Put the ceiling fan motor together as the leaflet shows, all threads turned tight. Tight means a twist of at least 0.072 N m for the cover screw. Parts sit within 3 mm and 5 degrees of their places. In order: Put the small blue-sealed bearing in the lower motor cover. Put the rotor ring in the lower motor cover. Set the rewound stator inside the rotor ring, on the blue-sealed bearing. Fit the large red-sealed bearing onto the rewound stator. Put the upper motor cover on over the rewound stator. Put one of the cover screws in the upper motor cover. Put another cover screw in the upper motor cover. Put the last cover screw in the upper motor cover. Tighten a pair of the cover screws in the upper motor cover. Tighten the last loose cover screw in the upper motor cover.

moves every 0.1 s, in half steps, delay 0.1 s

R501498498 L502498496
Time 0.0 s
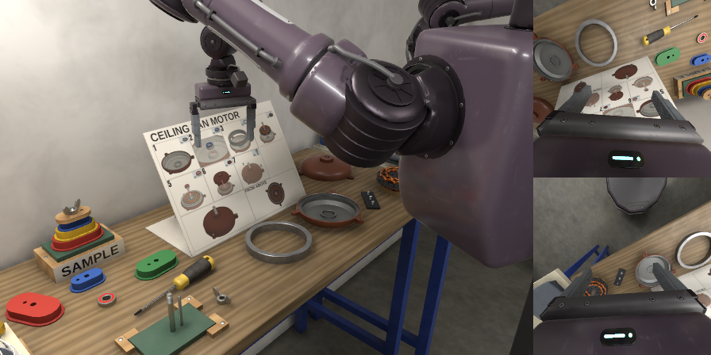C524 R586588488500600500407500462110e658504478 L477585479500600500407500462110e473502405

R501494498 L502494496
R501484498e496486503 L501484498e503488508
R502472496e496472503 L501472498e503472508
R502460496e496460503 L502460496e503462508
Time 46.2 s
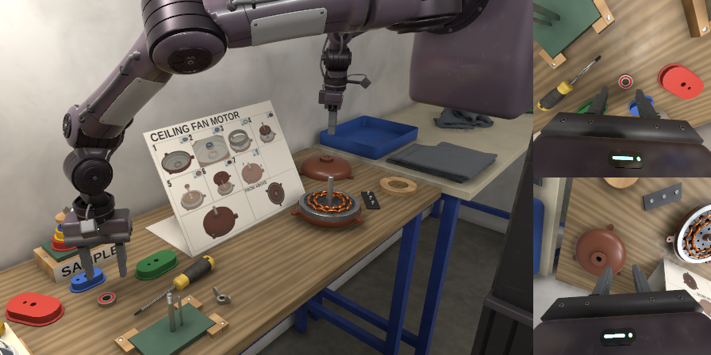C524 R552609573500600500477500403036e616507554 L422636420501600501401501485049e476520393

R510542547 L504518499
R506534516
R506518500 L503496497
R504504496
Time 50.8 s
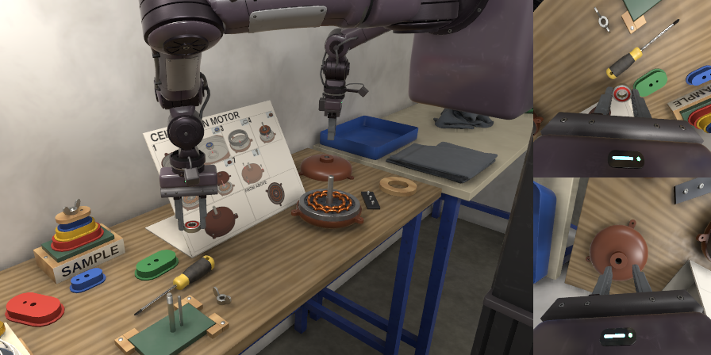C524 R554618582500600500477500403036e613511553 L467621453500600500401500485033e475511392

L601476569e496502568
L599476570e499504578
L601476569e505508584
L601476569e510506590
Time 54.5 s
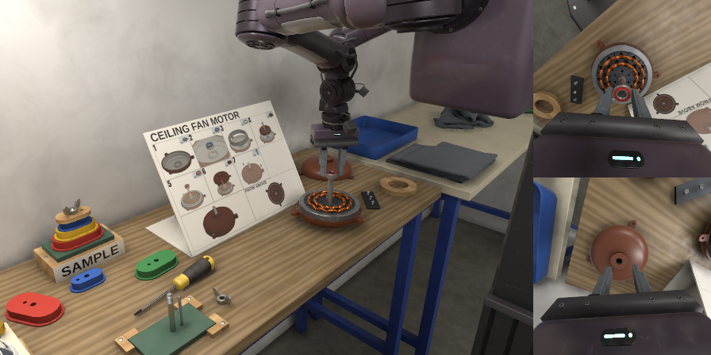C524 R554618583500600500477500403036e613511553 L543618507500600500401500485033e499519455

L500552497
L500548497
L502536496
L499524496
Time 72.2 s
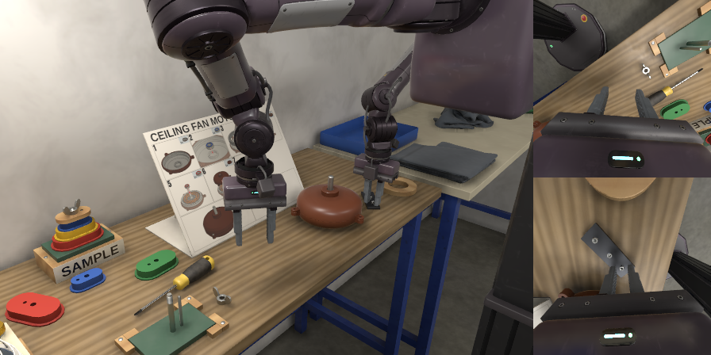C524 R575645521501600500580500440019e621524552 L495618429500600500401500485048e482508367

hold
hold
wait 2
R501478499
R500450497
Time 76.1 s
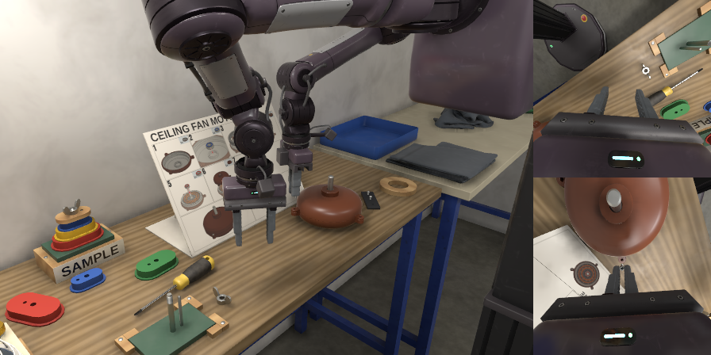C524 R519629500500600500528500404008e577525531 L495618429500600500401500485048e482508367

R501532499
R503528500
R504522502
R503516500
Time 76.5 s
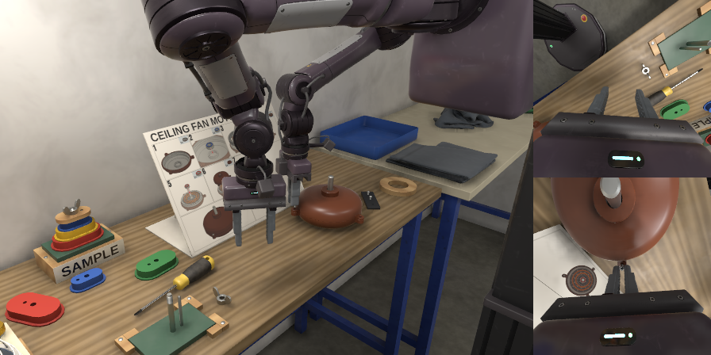C524 R519636500500600500528500404008e577528528 L495618429500600500401500485048e482508367

R503512500
R504512499
hold
hold
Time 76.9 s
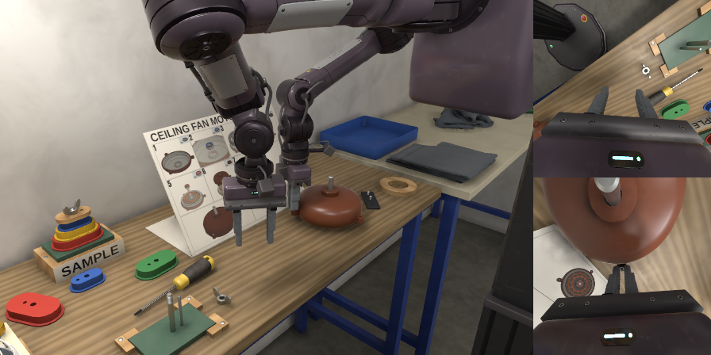C524 R519638500500600500528500404008e576530527 L495618428500600500401500485048e482508367

R504500502500502500510
R504500502500502500505
R504500502500500500500
hold
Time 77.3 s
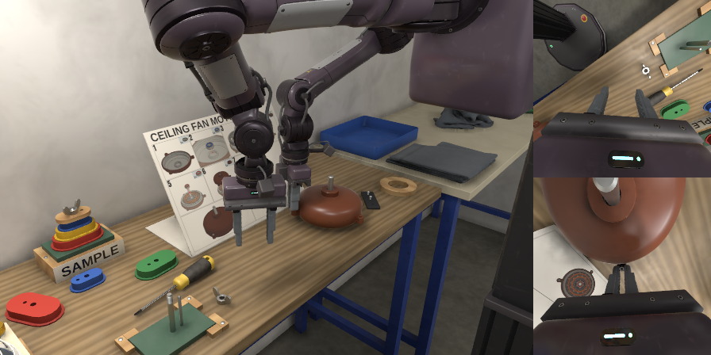C524 R519638500500600500527500404008e577530527 L495618429500600500401500485048e482508367

hold
hold
R503494500
R503476500
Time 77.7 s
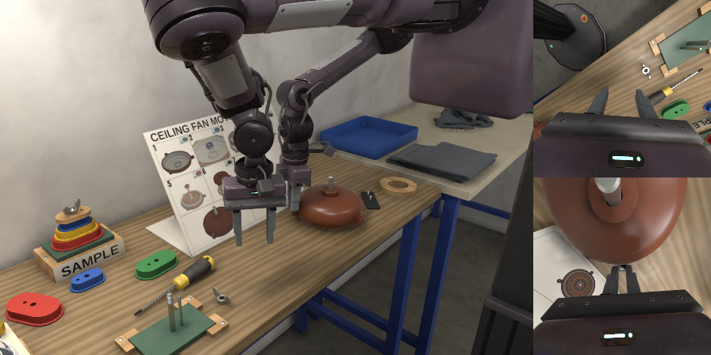C524 R519638500500600500528500404013e577530527 L495618429500600500401500485048e482508367

R503450500
R510416502500504500500
R519394507500510500500e518444538
R548402521500526500500e539450551
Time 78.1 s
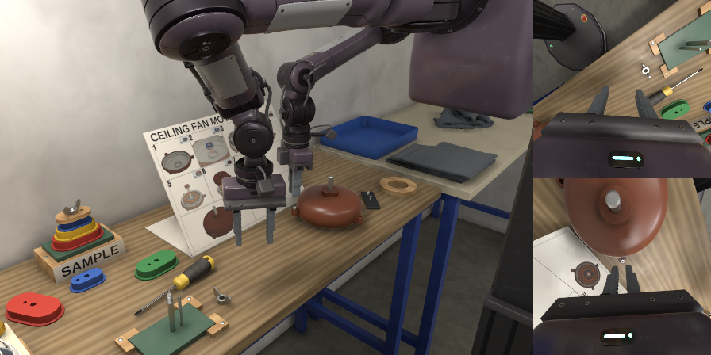C524 R520624501500600500525500403013e578525531 L495618429500600500401500485048e482508367

R579426535500544500503e564458561
R601458547499556499500e587480562
R613486552499562499504e600496556
R614510554499566499500e608508546
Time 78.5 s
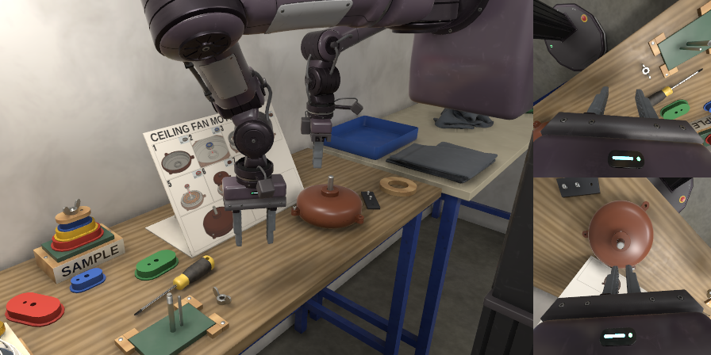C524 R540611511500600500485500401017e598516547 L495618429500600500401500485048e482508367

R612522551500564500500e607512533
R608534549500562500500e609514524
R603544547500560500503
R598556544499556499500
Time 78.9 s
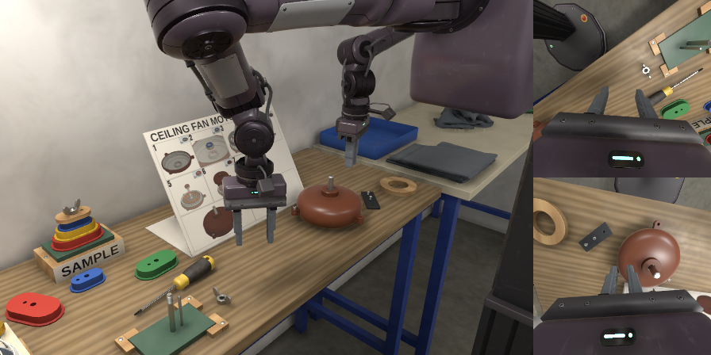C524 R560617520500600500446500416020e617518553 L495618429500600500401500485048e482508367

R588564539500548500500
R563576529500534500500
R537580518500520500500
R517566507500510500500e495524494
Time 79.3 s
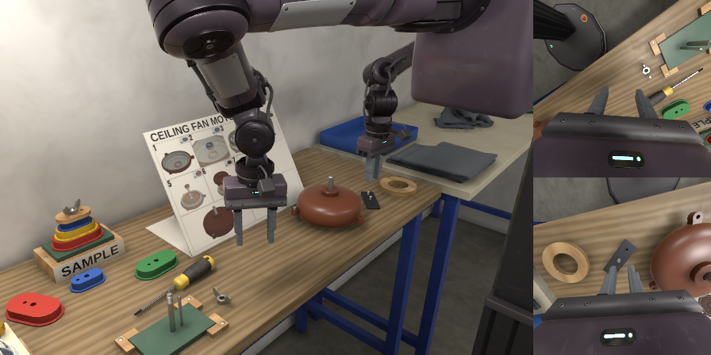C524 R577634528500600500421500438020e636525552 L495618429500600500401500485048e482508367

R504542502e486516496
R500518500e490508498
R501504499
hold
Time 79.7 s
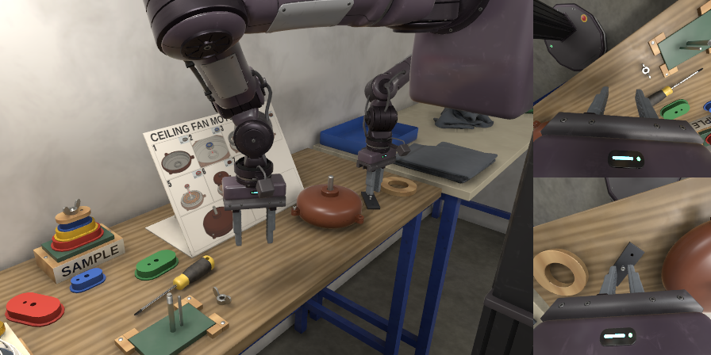C524 R577640529500600500420500440020e634527551 L495618429500600500401500485048e482508367

hold
hold
hold
R499500499
hold
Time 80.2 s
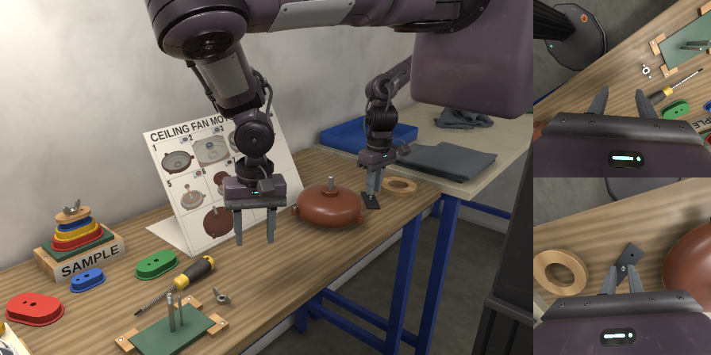C524 R578640529500600500420500439020e634527551 L495618429500600500401500485048e482508367

hold
R501498499
hold
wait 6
R501508499
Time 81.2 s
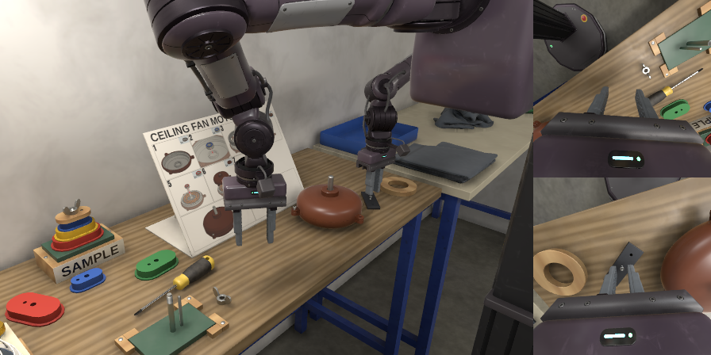C524 R577640529500600500420500439020e634527551 L495618429500600500401500485048e482508367

R501518499
R503520500
R503516500
hold
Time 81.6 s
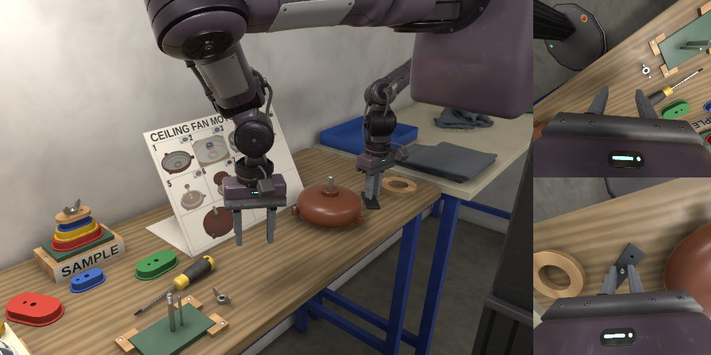C524 R577644529500600500420500439020e633529551 L495618429500600500401500485048e482508367

R501502499
R501500499501500501480
hold
hold
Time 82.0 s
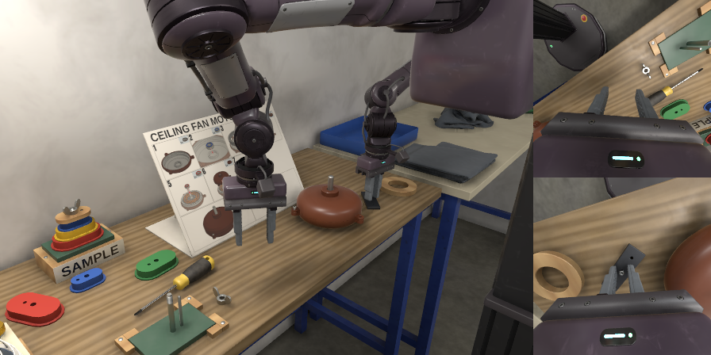C524 R577645528500600500420500439020e633529550 L495618429500600500401500485048e482508367

hold
hold
hold
hold
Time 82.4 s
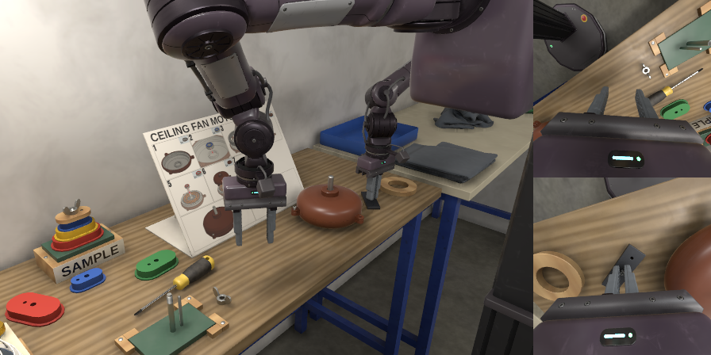C524 R577645528500600500420500439008e633529550 L495618429500600500401500485048e482508367

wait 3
R501476499
R500450494
R493424477500496500500e499470508
R485412452499492499500e482470510
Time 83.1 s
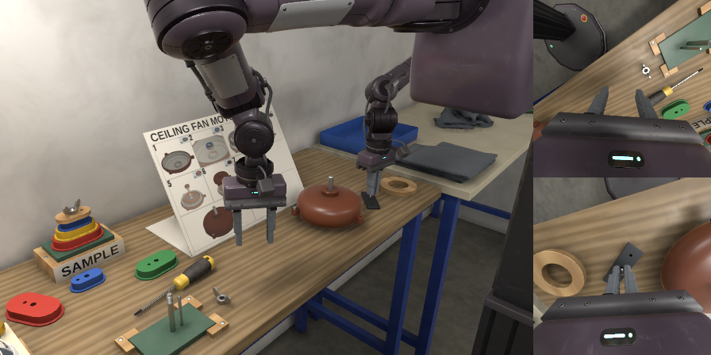C524 R577637528500600500421500439008e635525552 L495618429500600500401500485048e482508367

R472424423499486499500e454486506
R464446401500482500500e426504498
R457462391501482499500e400516490
R459476390501482499500e392522481
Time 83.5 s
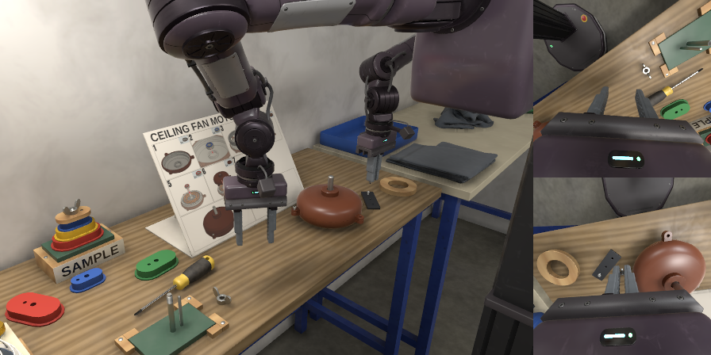C524 R570623510500600500428500431008e620525552 L495618429500600500401500485048e482508367

R464500401500482500500
R471522419499484501500
R486534451
R497532481500498500500
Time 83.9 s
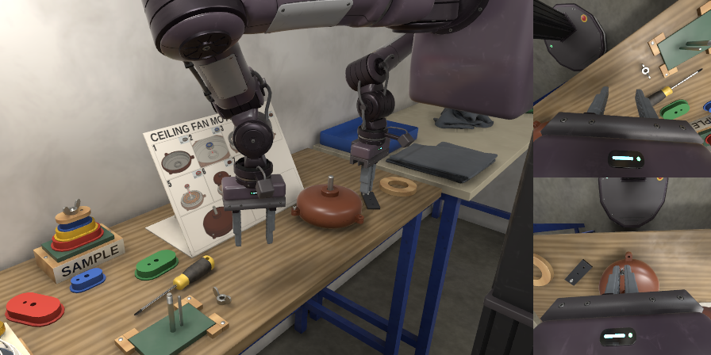C524 R562624490500600500437500422008e604532545 L494618428500600500401500485048e482508367

R503520497
hold
hold
hold
